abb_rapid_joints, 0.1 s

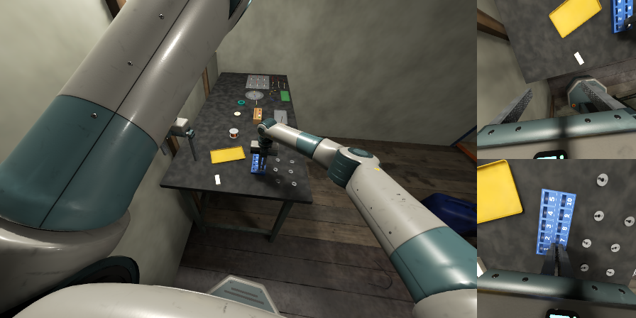R joints 72 2 -88 55 -106 81 -130, 703 30 35, 0 0 -100, 8 -100 0, 7. L joints 126 -19 139 116 67 47 107, 527 360 230, 0 0 -100, 0 -100 0, 128. Torso joints 823. Camera 135 19 698, 66 16 -73, 23 -97 0
T_ROB_R: MoveAbsJ [72.1,2.0,-87.8,55.5,-106.1,80.9,-130.2], vmax, fine, tool0;
T_ROB_R: g_MoveTo 6.9;
T_ROB_L: MoveAbsJ [125.8,-18.6,138.6,116.0,67.3,47.2,106.6], vmax, fine, tool0;
T_ROB_L: g_MoveTo 128.0;
Set_torso [822.8];

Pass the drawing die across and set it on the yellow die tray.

T_ROB_R: MoveAbsJ [73.4,2.9,-86.8,57.6,-105.0,82.0,-129.5], vmax, fine, tool0;
T_ROB_R: g_MoveTo 0.0;
T_ROB_L: MoveAbsJ [125.5,-15.8,141.1,113.1,68.6,48.3,102.3], vmax, fine, tool0;
T_ROB_L: g_MoveTo 93.7;
